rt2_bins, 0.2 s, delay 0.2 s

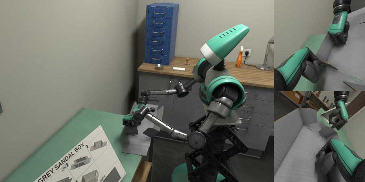R 514 -12 15, 5 12 -99, 32 94 13, 0, tips 21 44 80, 17 48 124, 6 43 74, -10 40 66, -22 39 60. L 564 138 73, 9 -9 -99, -69 72 -13, 0, tips 21 -44 80, 18 -46 124, 7 -43 75, -10 -41 66, -22 -39 60. Base. Camera 438 1374 926, 7 -90 -43, -100 -8 2

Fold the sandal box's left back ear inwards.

0 128 128 128 128 128 128 255 128 128 128 128 128 128 128 128 128 128 128 128 128 128 128 140 111 127 128 128 128 255 128 128 128 128 128 128 128 128 128 128 128 128 128 128 128 128 128 128
